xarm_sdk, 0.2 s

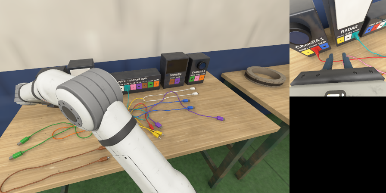R 625 410 89, 71 -19 -68, -27 -96 -1, 30. Base. Head -12 38. Camera 8 133 530, 77 -16 -61, -20 -98 0
arm.set_servo_cartesian([624.8, 409.8, 89.1, -179.3, -47.1, -16.3])
arm.set_gripper_position(230)
base.move(0.0, 0.0, 0.0)
head.move(-11.6, 37.7)

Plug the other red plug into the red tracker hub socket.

arm.set_servo_cartesian([601.2, 364.8, 88.9, -180.1, -46.1, -31.6])
arm.set_gripper_position(240)
base.move(-0.1, 0.0, 0.0)
head.move(-11.5, 37.8)
